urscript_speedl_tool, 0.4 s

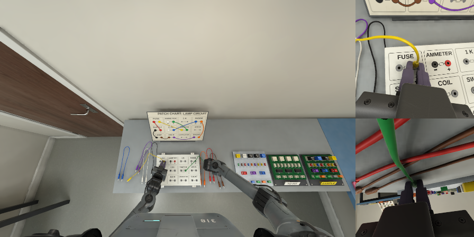R 359 997 -48, 72 66 -21, 28 0 96, 10. L -106 950 10, 17 74 65, 97 0 -25, 10. Base. Head 0 69. Camera 1016, 0 93 36, 100 0 0

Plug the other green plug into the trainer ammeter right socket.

speedl(in_tool([0.000, 0.000, 0.001, 0.00, 0.00, 0.00]), a=5) # right
rq_move(255) # right
speedl(in_tool([0.000, 0.000, 0.000, 0.01, 0.01, 0.01]), a=5) # left
rq_move(187) # left
set_base([0.000, 0.000, 0.000])
set_head([0.00, 0.00])
